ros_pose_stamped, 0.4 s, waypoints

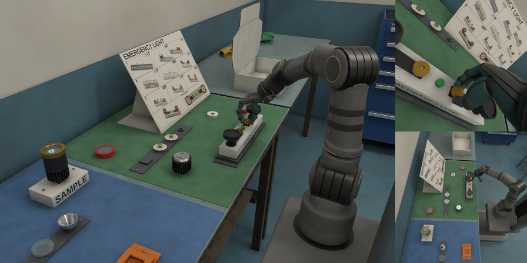R 369 -268 839, 0 0 -100, 98 -19 0, 16, tips 8 25 104, 21 52 104, 6 55 105. Base. Camera 59 757 1357, 38 -80 -47, -90 -44 1
pose: {position: {x: 0.3685, y: -0.2680, z: 0.8394}, orientation: {x: 0.773, y: 0.635, z: 0.001, w: 0.000}}
gripper: {position: 0.0159}
thumb: {thumb_x: 0.0076, thumb_y: 0.0251, thumb_z: 0.1036}
index: {index_x: 0.0209, index_y: 0.0523, index_z: 0.1042}
middle: {middle_x: 0.0060, middle_y: 0.0549, middle_z: 0.1050}
base: {forward: 0.0000, left: 0.0000, turn_left: 0.000}

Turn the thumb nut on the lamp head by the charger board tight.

pose: {position: {x: 0.3693, y: -0.2689, z: 0.8396}, orientation: {x: 0.823, y: 0.568, z: 0.002, w: 0.001}}
gripper: {position: 0.0013}
thumb: {thumb_x: 0.0209, thumb_y: 0.0514, thumb_z: 0.0925}
index: {index_x: 0.0184, index_y: 0.0428, index_z: 0.1007}
middle: {middle_x: 0.0043, middle_y: 0.0415, middle_z: 0.0991}
base: {forward: 0.0002, left: -0.0001, turn_left: 0.000}
